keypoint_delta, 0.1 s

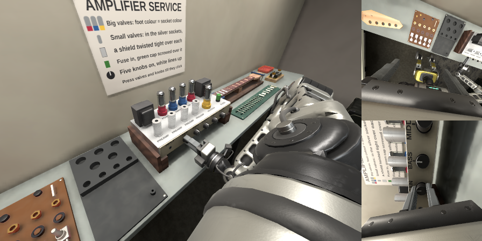R 29 409 392, -67 1 74, 20 97 17, 24. L -351 -81 22, 0 100 0, 67 0 74, 110. Base. Head -48 38. Camera 496, 0 61 79, 100 0 0

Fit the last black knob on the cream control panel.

R501501499498484497502513503 L500500500 B500500500
